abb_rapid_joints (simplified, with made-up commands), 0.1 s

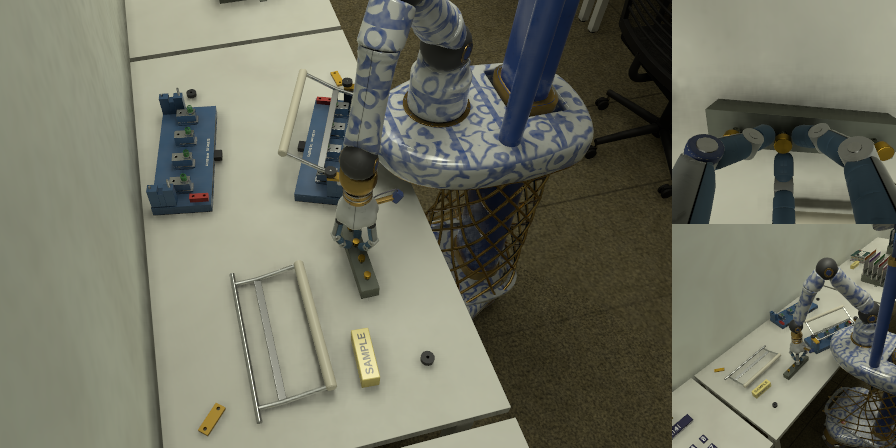R joints -39 35 6 124 -9 22 -13, 328 261 51, 0 0 -100, 42 91 0, 18, tips 0 -18 146, 14 9 147, -15 8 147. Torso joints 573. Base. Camera 575 1054 1158, -15 -60 -78, -97 25 0
MoveAbsJ [-38.9,34.6,6.1,124.0,-9.3,21.6,-12.7], v10, fine, tool0;
g_MoveTo 18.4;
Set_thumb [0.0,-17.8,146.3];
Set_index [14.1,8.5,146.8];
Set_middle [-15.1,8.5,146.6];
Set_torso [573.0];
Set_base [0.0,0.0,0.0];

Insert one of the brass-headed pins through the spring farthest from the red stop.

g_MoveTo 9.9;
Set_thumb [0.0,-13.8,146.3];
Set_index [9.1,5.5,146.8];
Set_middle [-11.1,6.5,146.6];
Set_base [0.0,0.1,0.0];
